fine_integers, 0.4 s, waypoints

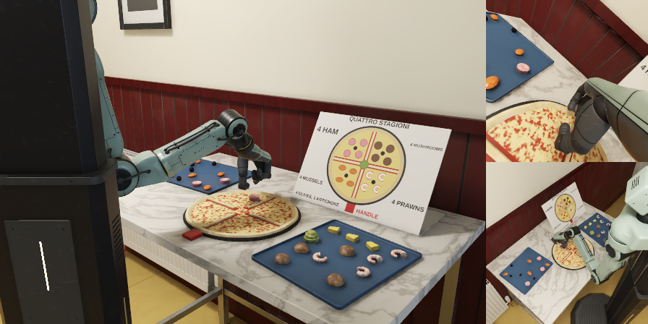R 379 -402 907, 0 0 -100, 83 -55 0, 19, tips 22 30 129, 23 82 130, 8 53 90, -13 48 80. Base. Camera -917 -423 1390, 96 4 -29, 3 -100 -1
37920,-40242,90706,27648,14855,-28,1863,2221,2967,12885,2287,8223,13020,777,5256,8951,-1348,4831,7969,0,0,0

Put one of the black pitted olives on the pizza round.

50603,-34837,90724,24515,19632,1,1575,2218,2974,12830,2313,8086,13060,778,5239,8943,-1347,4877,7925,0,0,1
